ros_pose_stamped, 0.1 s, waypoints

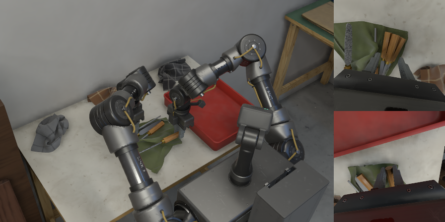R 433 -89 36, 0 1 -100, -100 5 0, 19. L 552 58 55, 0 1 -100, 100 6 0, 51. Base. Camera -387 659 1212, 56 -46 -69, -61 -79 3
right_pose: {position: {x: 0.4326, y: -0.0893, z: 0.0364}, orientation: {x: -0.690, y: 0.724, z: 0.003, w: 0.002}}
right_gripper: {position: 0.0195}
left_pose: {position: {x: 0.5521, y: 0.0576, z: 0.0548}, orientation: {x: -0.686, y: -0.727, z: -0.007, w: 0.004}}
left_gripper: {position: 0.0508}
base: {forward: 0.0000, left: 0.0000, turn_left: 0.000}

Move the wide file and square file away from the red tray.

right_pose: {position: {x: 0.4323, y: -0.0939, z: 0.0508}, orientation: {x: -0.690, y: 0.724, z: 0.002, w: 0.004}}
right_gripper: {position: 0.0096}
left_pose: {position: {x: 0.5522, y: 0.0756, z: 0.0583}, orientation: {x: -0.680, y: -0.733, z: -0.007, w: 0.004}}
left_gripper: {position: 0.0633}
base: {forward: 0.0005, left: 0.0000, turn_left: 0.000}
